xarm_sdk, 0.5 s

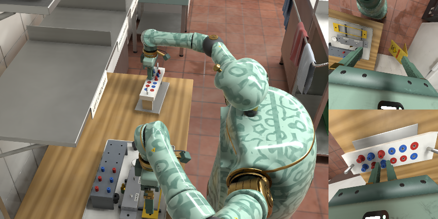R 447 -610 128, 1 0 -100, 11 99 0, 18. L 323 230 352, 0 1 -100, 0 100 1, 110. Base. Camera 233 870 1221, 7 -75 -66, -99 -11 2
right.set_servo_cartesian([447.0, -609.6, 127.9, 180.0, 0.4, 173.8])
right.set_gripper_position(137)
left.set_servo_cartesian([322.7, 230.1, 351.9, 179.7, 0.0, -179.9])
left.set_gripper_position(850)
base.move(0.0, 0.0, 0.0)

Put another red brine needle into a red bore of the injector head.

right.set_servo_cartesian([453.4, -541.8, 169.5, 180.0, 0.1, 173.8])
right.set_gripper_position(160)
left.set_servo_cartesian([322.6, 230.3, 351.9, 179.7, 0.0, -179.9])
base.move(-0.1, -0.2, 0.0)
